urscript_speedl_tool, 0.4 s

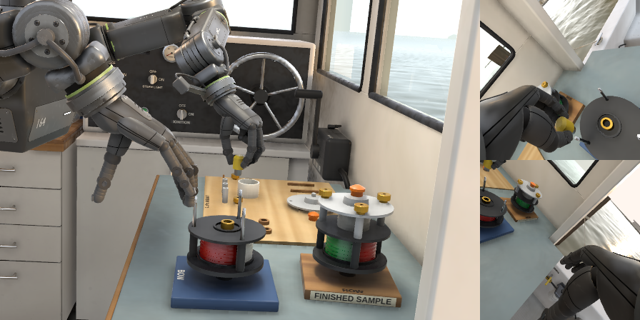R -97 198 643, 0 100 1, 97 0 23, 81, tips 13 -10 103, 18 89 104, 3 90 105, -11 90 102, -24 88 86. L 15 239 1022, 0 100 1, -92 0 39, 15, tips 12 -25 104, 20 -52 105, 5 -52 105, -9 -35 47, -18 -35 43. Base. Camera 467, 2 23 97, 100 -7 0

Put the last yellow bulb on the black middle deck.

speedl(in_tool([-0.001, 0.000, 0.000, 0.00, 0.00, 0.00]), a=5) # right
rq_move(0) # right
set_thumb([0.000, 0.000, 0.000]) # right
set_index([0.000, 0.000, 0.000]) # right
set_middle([0.000, 0.000, 0.000]) # right
set_ring([0.000, 0.000, 0.000]) # right
set_little([0.000, 0.000, 0.000]) # right
speedl(in_tool([0.048, -0.010, 0.050, 0.00, 0.00, 0.09]), a=5) # left
rq_move(254) # left
set_thumb([0.000, 0.000, 0.000]) # left
set_index([0.000, 0.000, 0.000]) # left
set_middle([0.000, 0.000, 0.000]) # left
set_ring([0.000, 0.000, 0.000]) # left
set_little([0.000, 0.000, 0.000]) # left
set_base([0.000, 0.000, 0.000])
